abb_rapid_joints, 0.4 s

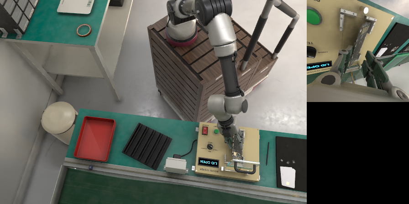R joints -72 39 97 49 17 -11, 458 569 110, -5 56 -82, -62 63 47, 38. Camera 877 673 1319, -18 -38 -91, -81 58 -8
MoveAbsJ [-72.3,39.0,97.3,49.4,17.1,-11.5], vmax, fine, tool0;
g_MoveTo 38.0;

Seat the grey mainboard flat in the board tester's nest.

MoveAbsJ [-71.8,39.4,97.4,51.1,17.0,-13.7], vmax, fine, tool0;
